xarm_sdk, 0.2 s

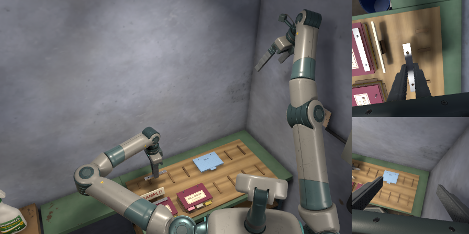R 671 -111 650, 39 34 -86, 59 -80 -4, 128. L 511 414 111, 0 1 -100, 87 50 1, 15. Base. Camera -530 170 1289, 79 9 -61, 8 -100 -5
right.set_servo_cartesian([671.4, -111.4, 649.9, -177.1, -30.9, 35.0])
right.set_gripper_position(850)
left.set_servo_cartesian([510.7, 414.2, 110.5, 179.6, -0.2, 119.7])
left.set_gripper_position(98)
base.move(0.0, 0.0, 0.0)

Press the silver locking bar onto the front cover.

right.set_servo_cartesian([671.2, -111.0, 650.2, -177.1, -31.0, 35.0])
left.set_servo_cartesian([495.0, 346.6, 111.8, 180.1, 0.1, 119.7])
left.set_gripper_position(0)
